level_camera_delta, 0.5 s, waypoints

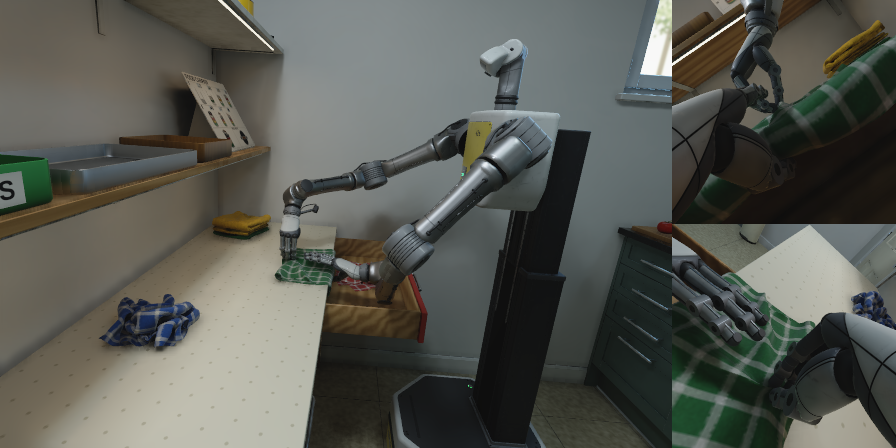R -132 480 1290, -2 100 -3, -4 -3 -100, 0, tips 18 45 133, 25 59 135, 6 57 135, -11 53 132. L -5 554 1251, -67 72 18, 70 69 -19, 91, tips 19 -53 131, 29 -155 105, 5 -165 110, -19 -157 105. Base. Camera 1313, 2 26 97, 100 -7 0

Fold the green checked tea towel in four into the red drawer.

Rt500506498i499494498m500497499r500500500 L511498500500500501498t501498499i500500500m500500500r500501500 B500500500
